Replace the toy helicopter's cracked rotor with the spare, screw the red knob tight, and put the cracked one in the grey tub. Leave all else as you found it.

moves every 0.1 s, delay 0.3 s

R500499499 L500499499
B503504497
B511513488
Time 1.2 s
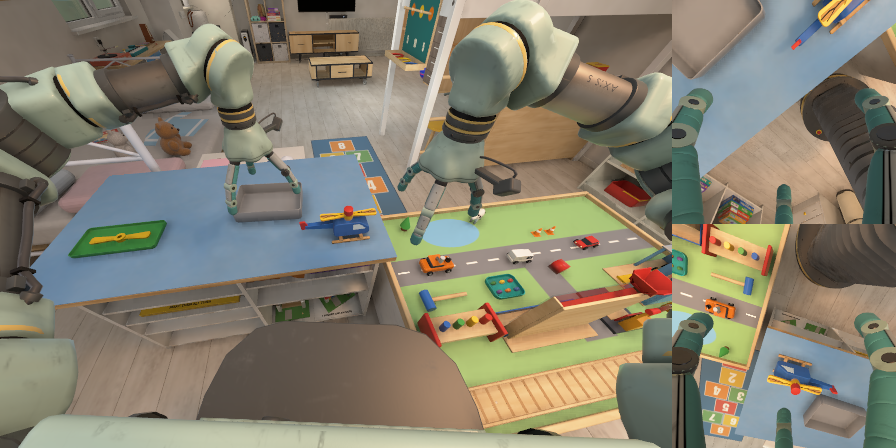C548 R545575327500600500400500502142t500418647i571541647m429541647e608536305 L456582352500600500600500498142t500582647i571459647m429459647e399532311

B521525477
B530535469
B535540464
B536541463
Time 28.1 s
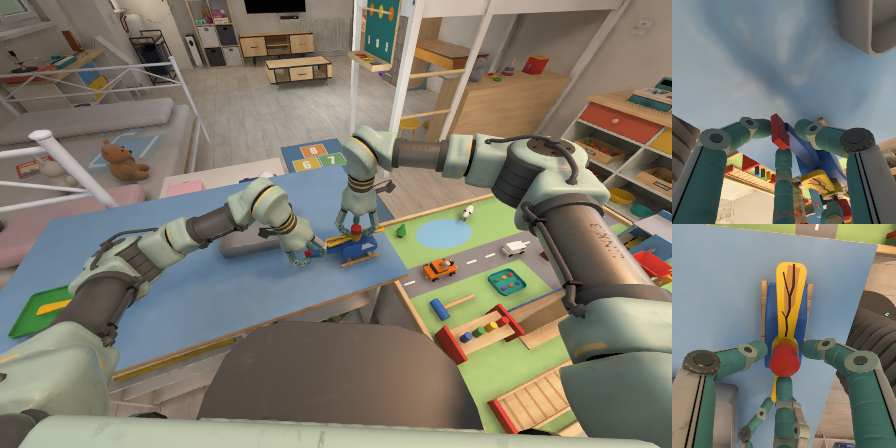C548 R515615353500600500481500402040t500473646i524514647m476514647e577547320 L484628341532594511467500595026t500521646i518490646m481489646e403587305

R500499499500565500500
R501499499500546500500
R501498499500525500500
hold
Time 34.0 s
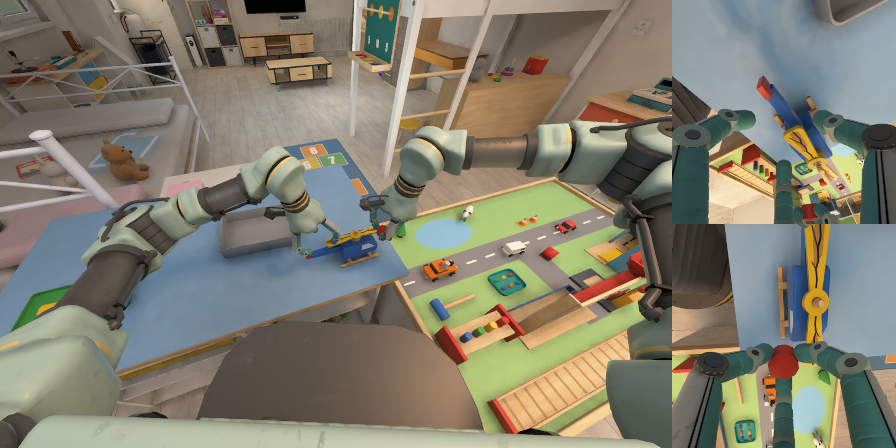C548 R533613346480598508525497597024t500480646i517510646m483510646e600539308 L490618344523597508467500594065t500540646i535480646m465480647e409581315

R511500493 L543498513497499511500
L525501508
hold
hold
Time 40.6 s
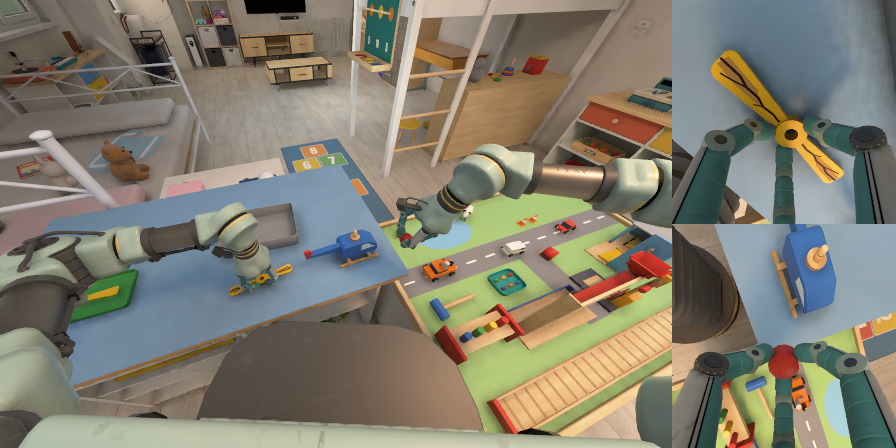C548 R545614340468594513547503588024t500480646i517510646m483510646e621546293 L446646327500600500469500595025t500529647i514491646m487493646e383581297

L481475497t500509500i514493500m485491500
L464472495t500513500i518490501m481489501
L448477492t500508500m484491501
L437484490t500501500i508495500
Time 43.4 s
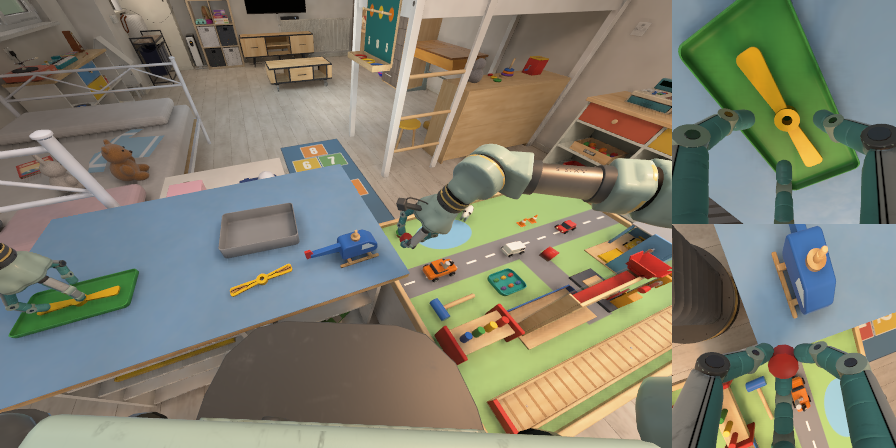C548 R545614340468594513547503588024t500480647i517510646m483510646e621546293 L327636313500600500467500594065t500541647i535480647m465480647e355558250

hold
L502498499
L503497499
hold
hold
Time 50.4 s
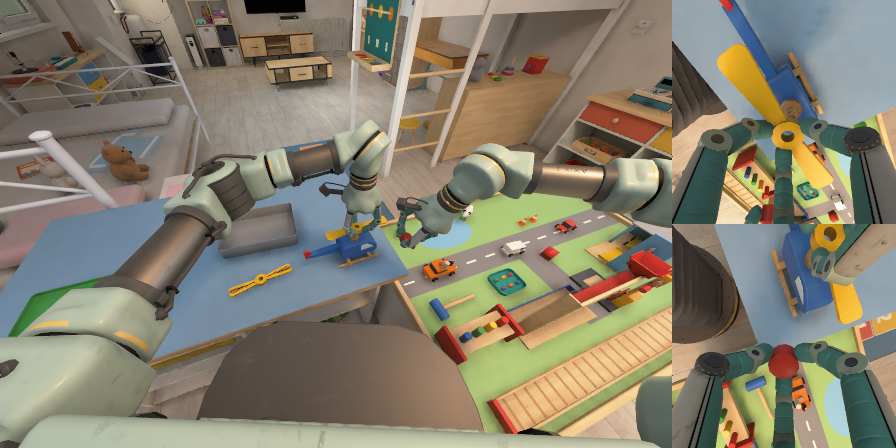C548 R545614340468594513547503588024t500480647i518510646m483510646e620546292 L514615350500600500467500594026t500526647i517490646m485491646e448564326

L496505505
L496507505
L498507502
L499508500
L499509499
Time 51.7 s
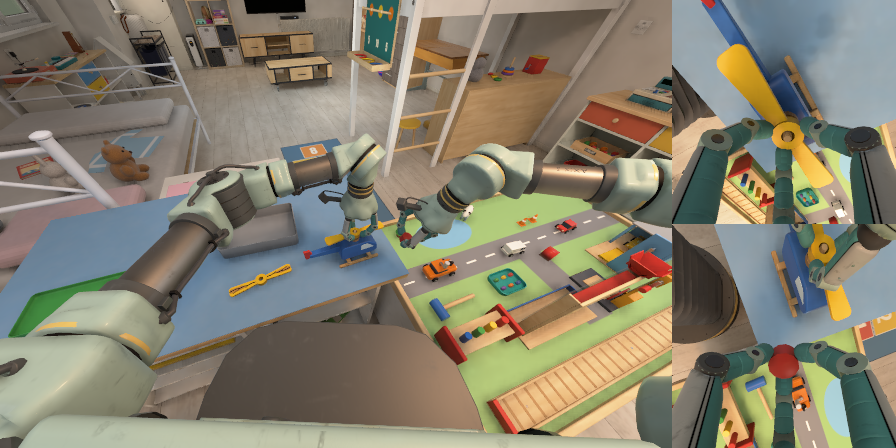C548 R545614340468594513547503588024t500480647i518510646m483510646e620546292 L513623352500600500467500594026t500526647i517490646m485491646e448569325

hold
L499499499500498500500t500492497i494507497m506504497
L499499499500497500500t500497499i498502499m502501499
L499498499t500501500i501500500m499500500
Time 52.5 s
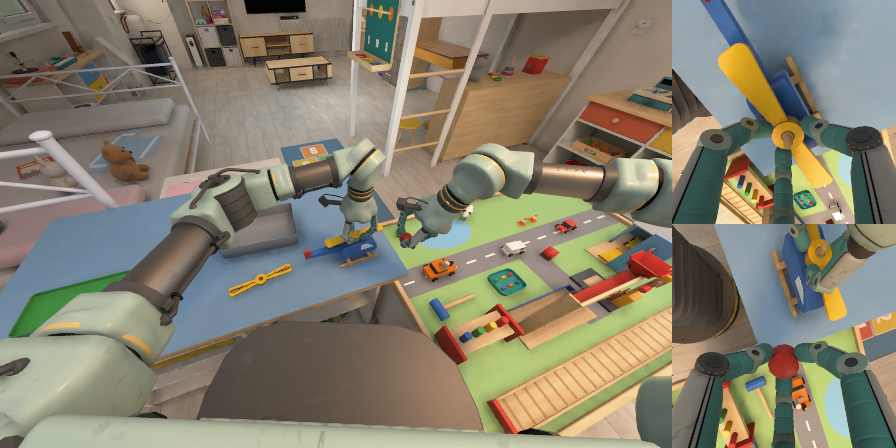C548 R545614340468594513547503588024t500480647i518510646m483510646e620546292 L513625352500600500464500593029t500528647i518489647m484490646e448570325

R472495511501486491500 L461477486503501490500i513493500m486492500
R456494518502476486500 L447489481505501486500t500505499m489494500
R446494523501467481500 L441499480505501484500
R442494524500462480500t499509496i492497497 L441506479506501484500t500499500
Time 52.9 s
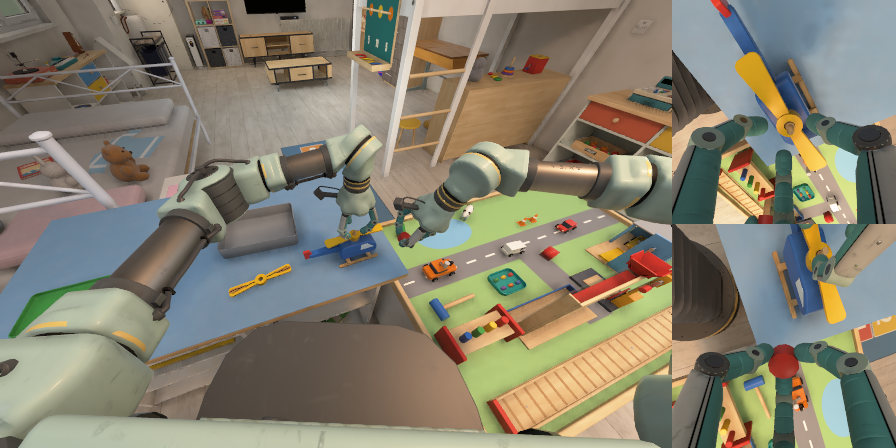C548 R543614341470595512543502590024t500480647i518510646m483510646e618545294 L509617351503600501464500593047t500536647i526485647m475486646e444566326

R444496524499462480500 L444509479506502485500
R452498520498468484500t499509496i491496496m510492495 L452512481505502487500
R462500516498476489500t499510496i490494495m511491494 L462513484503501491500
R477500509499486494500t499507497i493496497m509493496 L477510490502500495500
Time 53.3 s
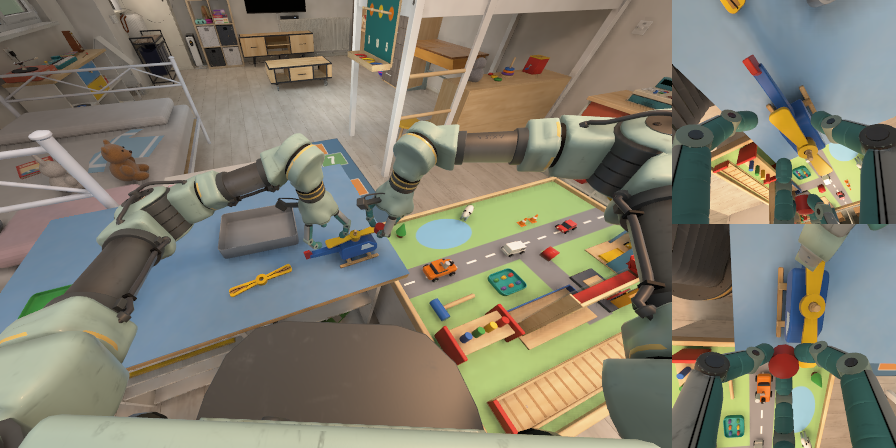C548 R526612349487599504506496600024t500480646i517510646m483510646e597538310 L491617345522597508466500594059t500538647i533481647m468481647e417574320

R490500504t499507497 L491505495501500498500
Rt499507497
hold
hold
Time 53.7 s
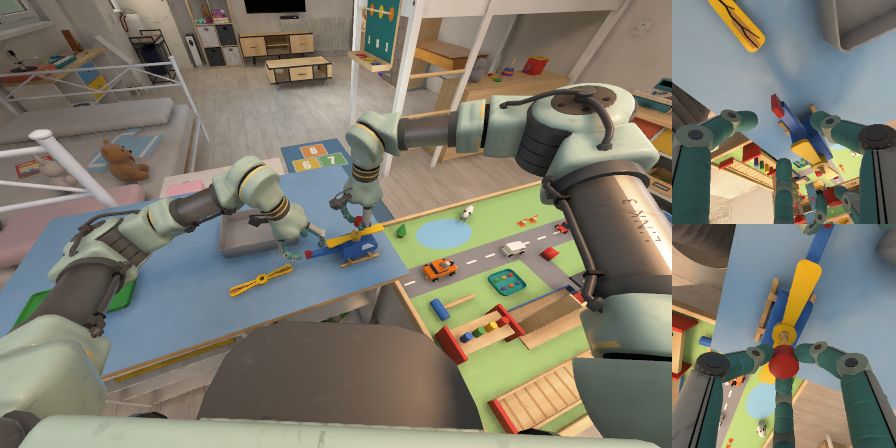C548 R515613354500600500479500598024t500480646i517510646m483510647e574534318 L479621340532594512467500594059t500538647i533481647m467481647e399583308

hold
hold
hold
R502499498
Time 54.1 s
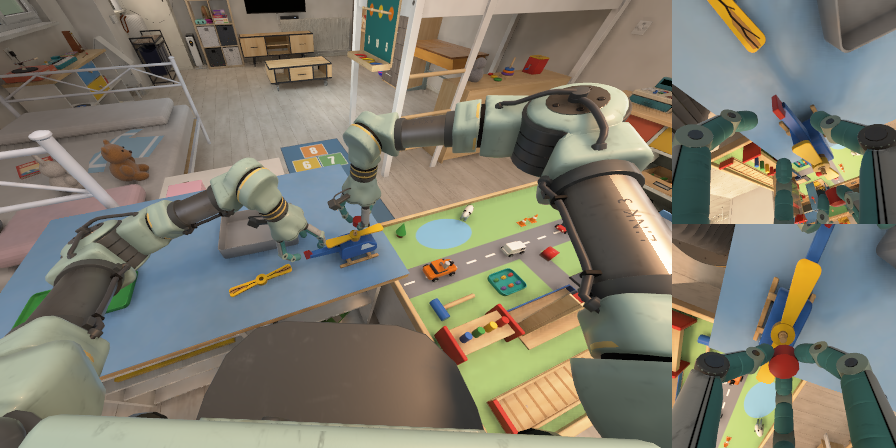C548 R514613355500600500478500598024t500480646i517510646m483510647e572534319 L479621340532594512467500594059t500538647i533481647m467481647e397583307

hold
hold
hold
hold
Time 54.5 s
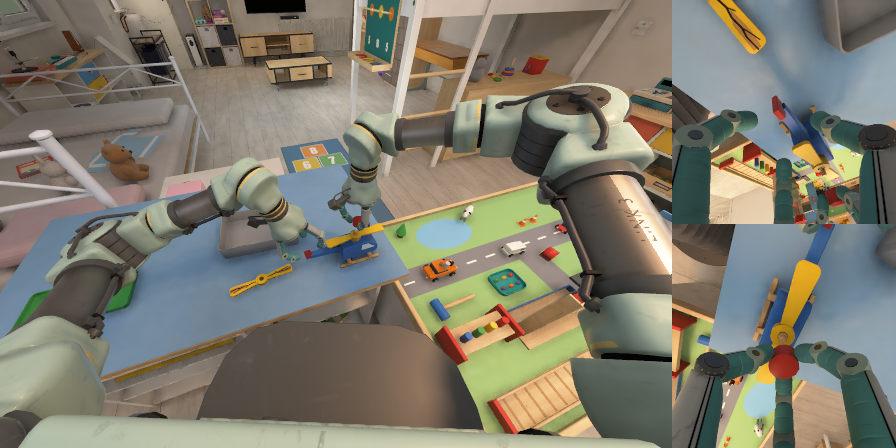C548 R514613354500600500478500598024t500480646i517510646m483510647e572534319 L479621340532594512467500594059t500538647i533481647m467481647e397583308

R498502496 L505506500t500491500i493504500m507504500
R496506494 L510513501t500487500i490506500m510506500
R496510494 L513518501t500487500i490506500m510506500
R498511497 L513519501t500494500i491505500m509505500
R499510498 L509518500t500495500i495502500m504503500
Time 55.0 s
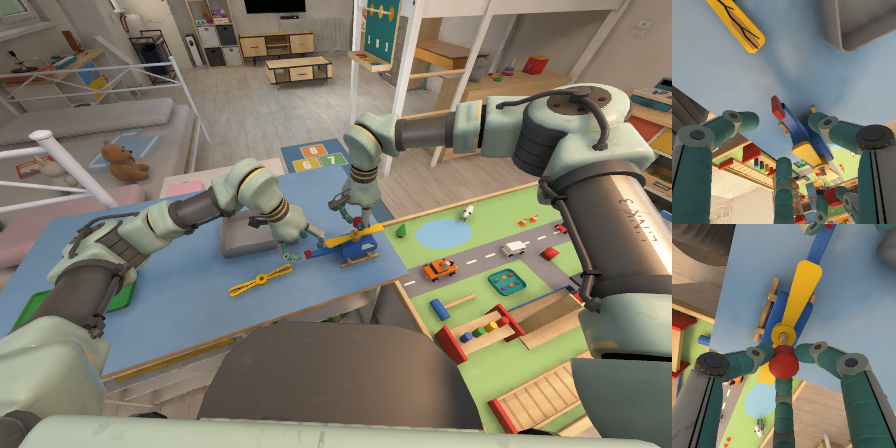C548 R514613354500600500478500598024t500480646i517510646m483510647e573534319 L480622341532594512467500594051t500533647i530483647m471483647e398583308

R500509499 L505516500500499500500t500498499i499501499m501501499
R500506499 L502513499t500494498i495503498m505503498
R501504499 L501510498t500499500i498501500m502501500
R501502498500501500500 L500505499t500498499i497502499m503502499
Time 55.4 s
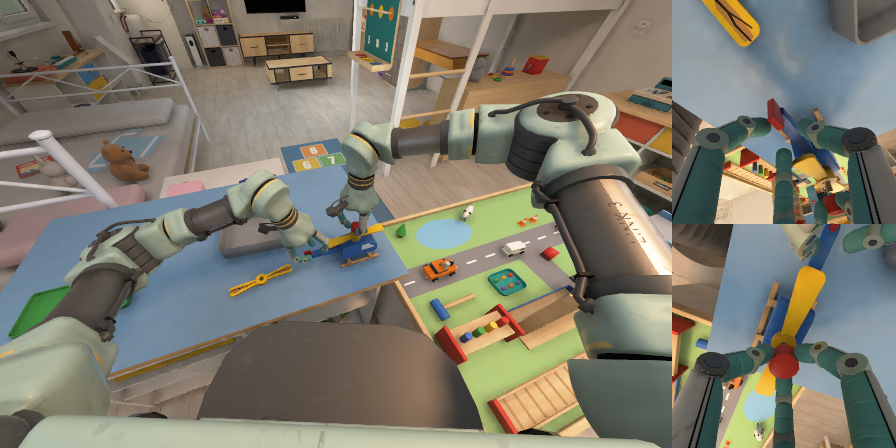C548 R513617353500600500478500598024t500480646i517510646m483510647e572537319 L483629341532594511467500594030t500523647i520488647m480489647e401587308

R501501498500503500500 L500502499t500496498i494503497m506503497
R500499499500513500500
R500499499500526500500t499507497m510494495 Lt500498500i498502500m501500500
R500500498500544500500 Lt500497500m499500501
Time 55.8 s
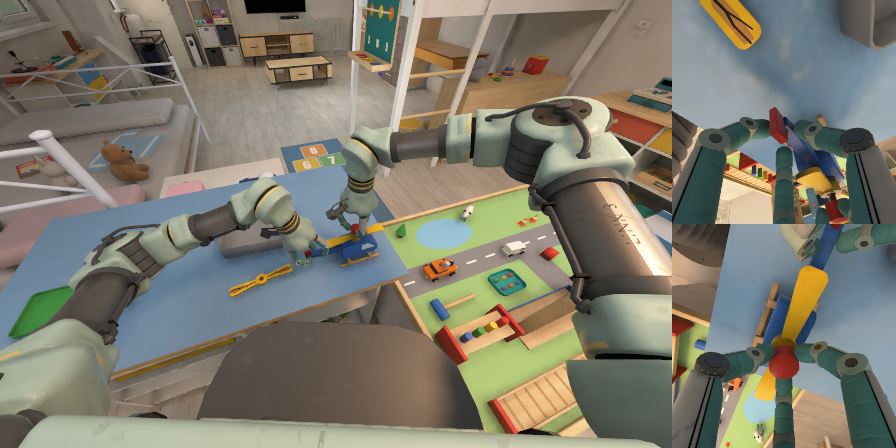C548 R513619353500600500479500598024t500480646i517510646m483510647e572538320 L484632341532594512466500594023t500520646i517490646m483490645e402590307

R500500498500559500500 Li501502500m499501501
R500500498500568500500 Li499502499
R500499499500572500500t499508497i491495496m511492494 Lt500498499
R500499499500573501500t499509496i490494495m512491493 Li500501500m500500501
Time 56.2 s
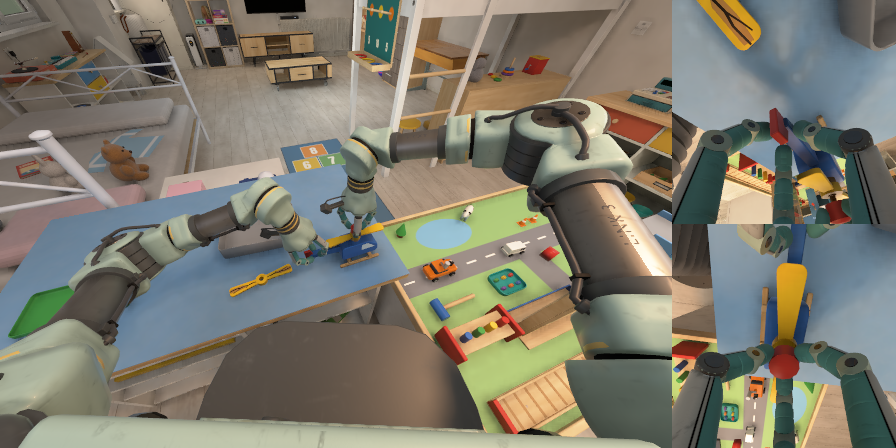C548 R513619353500600500514500599024t500480646i517510646m483510647e571539320 L483632341532594512466500594020t500519646i515490645m485491644e401590307

R500500499500573500500t499509496i489494495m513491493 Lt500499500i501501501m499499501
R500499499500573500500t499509496m512491494 Li502501501m498499501
R500499499500573500500t499509496 Lt500499500i502501501
R500499499501573500500t499509496 Lt500500499
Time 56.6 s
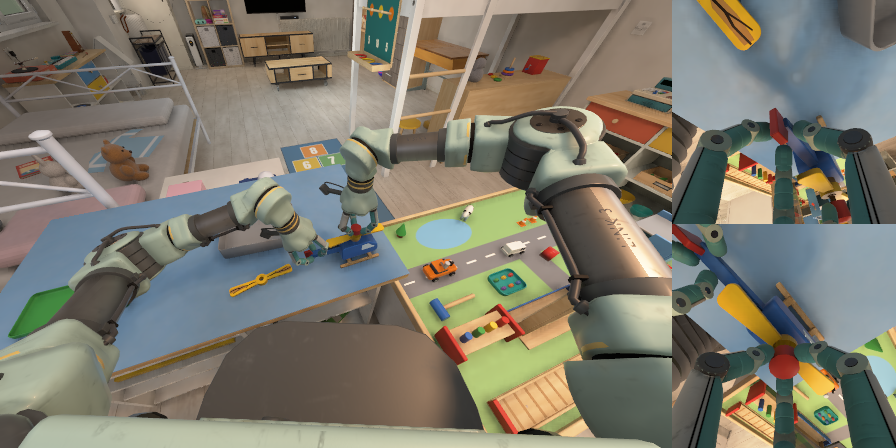C548 R513619353500600500583500556024t500481646i517510646m483510646e572541320 L483632341532594512466500594020t500519646i515490645m485491645e401590307

R500499499501573500500 Lt500500499i502500500m498500500
R501499499500574500500 Lt500501500i501500500
R501499499500574500500
R501499499500574500500 Lt500499500i500501500
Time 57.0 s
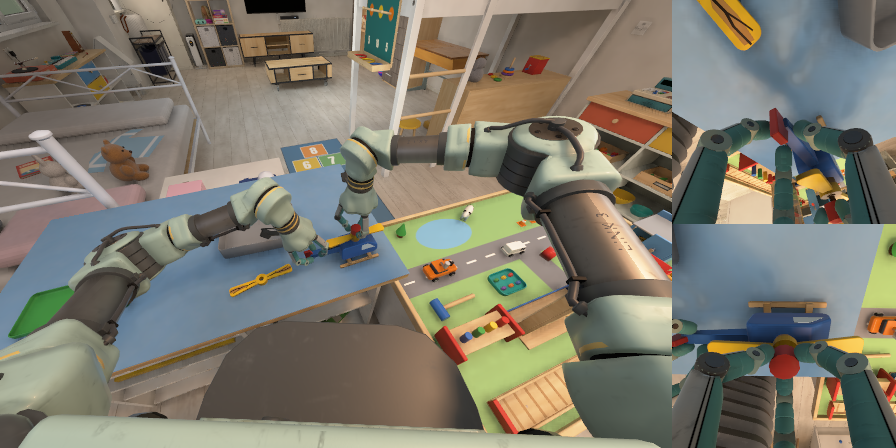C548 R513620353500600500596500473024t500481646i517510646m483510646e573544320 L483633341532594512466500594023t500520646i516489646m484490646e401590307

R500499499500573500500 Li499501500m501500500
R500499499500573500500 Lt500498500
R500499499500573500500e501518501
R500499499500573500500 Li500501500
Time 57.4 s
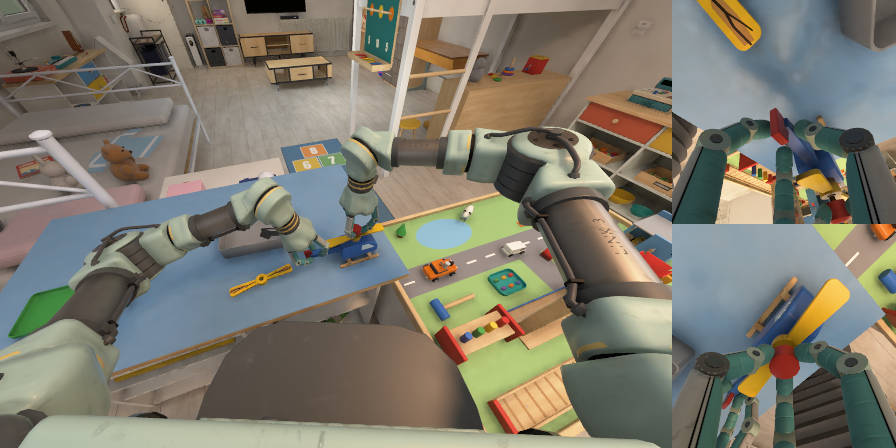C548 R513620353500600500541500409024t500481646i518510646m483510646e574548320 L483633341532594512466500594024t500520646i517489646m482490646e401590307

R500499498500573500500t499509496i489495495m513490493
R500499498500573500500 Lm499500501
R500499499500573500500
R500499499500573500500i488496495m512491493
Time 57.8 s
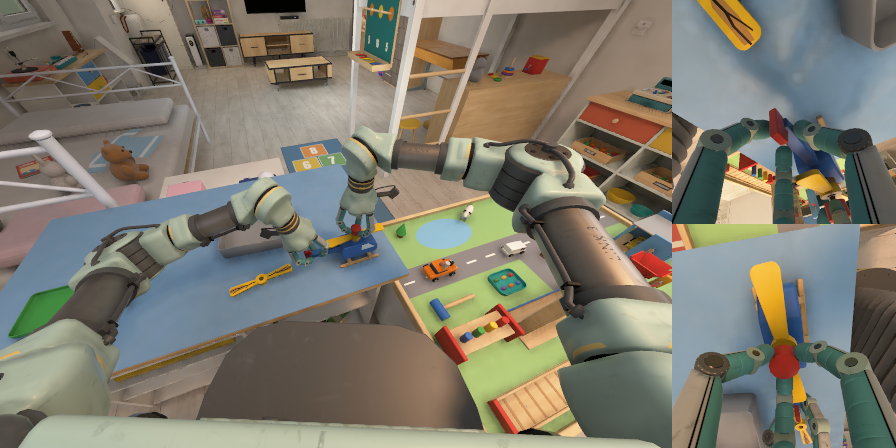C548 R515615353500600500458499409024t500481646i518510646m484510646e577548320 L485628341532594512465500594023t500519646i517489646m483490646e403586306

R500499499500573500500 Li501500500
R500499499500574500500 Lt500499500
R500499499500570500500
R500499499500549500500 Lt500500499
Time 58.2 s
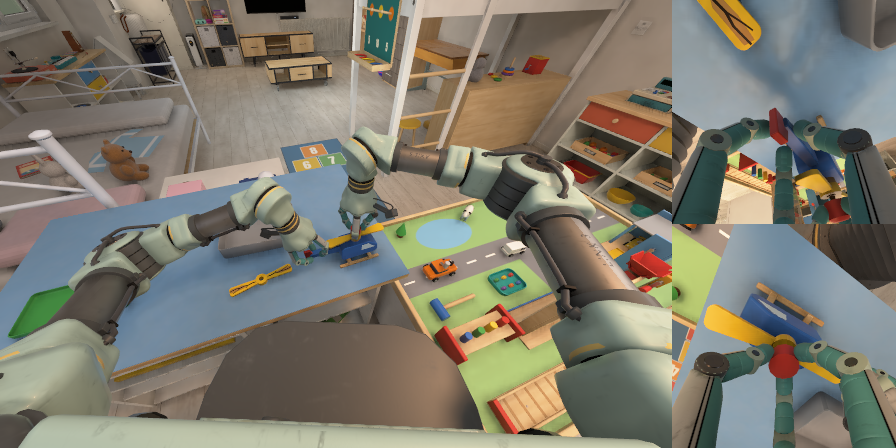C548 R515615353500600500401500484024t500480646i518510646m483510646e577555320 L485628341532594512465500594024t500519647i517489646m482490647e403586306

R500499499500526500500
Rt499508497i491497496m510492494
Rt499506498i493498498m508494496
Rt499506498 Lt500499501
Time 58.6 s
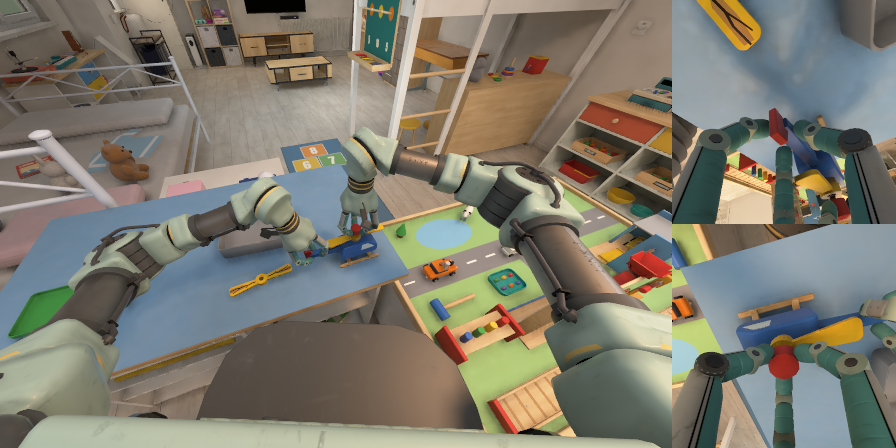C548 R515615353500600500410500544024t500480646i517510646m483510646e577559320 L485628341532594512465500594025t500520646i518489646m482490647e403586306

R501499499m510493495
R501499499500499500500t500504499i496499499m505496498
R501499499500497500500t500501500i500500499m501500500
R500499499500490500500t500499500i501501500m499501500
R500499498500480500500t500497500i502501500m498501500
R500499499500464500500t500496500i503502500m497502500
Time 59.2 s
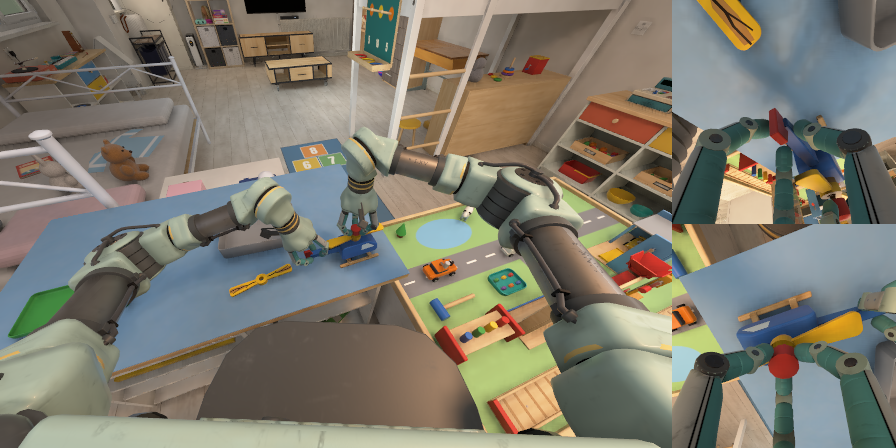C548 R515615353500600500412500548024t500480647i518510646m483510647e577559320 L485628341532594512465500594025t500520647i518489646m482490647e403586306

R500499499500447500500t500494500i505503500m494503500
R501498499500434500500 Lt500500499
R501498498500428500500
R501498498500426500500m499501500
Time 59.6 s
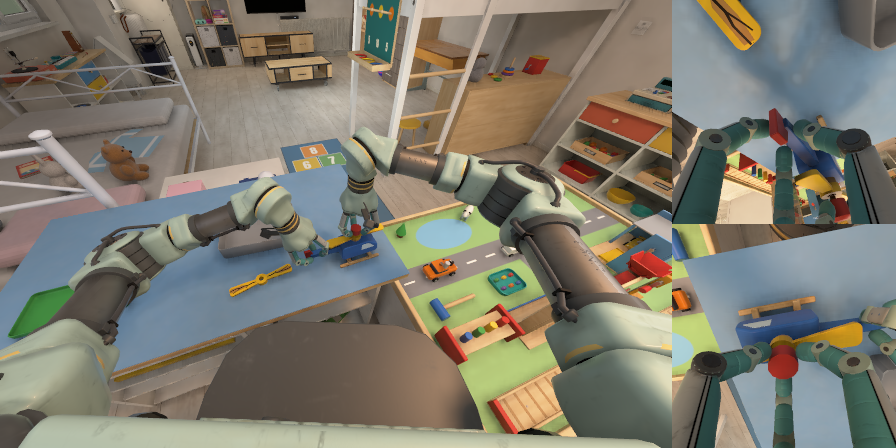C548 R515615353500600500404500528030t500476647i520511646m480511647e577558320 L485628341532594512465500594025t500519647i518489646m482490647e403586306

R501498498500425500500
R500498499500425501500
R500498499500425501500
R500498499500425500500e496491501
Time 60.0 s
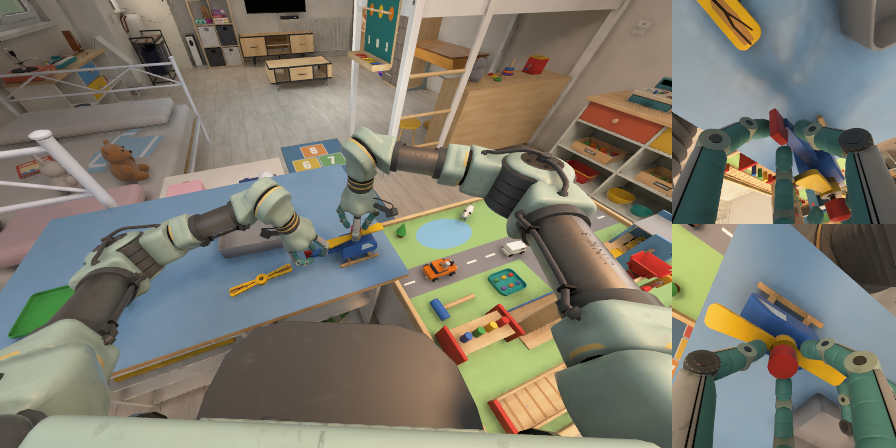C548 R515615353500600500413500450040t500472647i524514646m476514647e577552320 L485628341532594512465500594025t500520646i518489646m482490647e403586306

R501498499501425500500
R501499499500425500500
R501499499500425500500 Lt500501500
R500498499500425500500 Lt500499500
